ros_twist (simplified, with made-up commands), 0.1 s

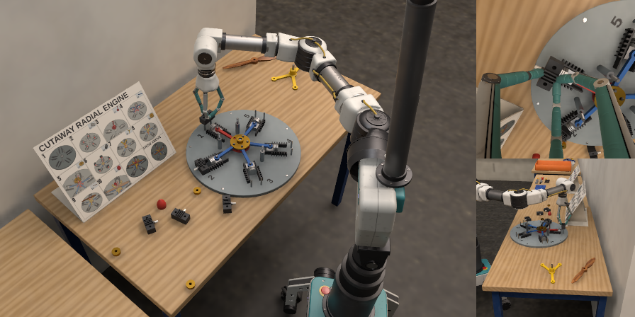R 610 -445 91, 1 0 -100, -85 52 -1, 16, tips 0 -29 199, 5 5 198, -5 5 198. Base. Camera 273 819 1346, 12 -64 -76, -99 -17 -1

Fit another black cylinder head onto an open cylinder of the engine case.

twist: {linear: {x: -0.002, y: 0.004, z: -0.026}, angular: {x: 0.00, y: 0.00, z: 0.00}}
gripper: {position: 0.001}
thumb: {thumb_x: 0.000, thumb_y: 0.000, thumb_z: 0.000}
index: {index_x: 0.000, index_y: 0.000, index_z: 0.000}
middle: {middle_x: 0.000, middle_y: 0.000, middle_z: 0.000}
cmd_vel: {linear: {x: 0.000, y: 0.000}, angular: {z: 0.00}}
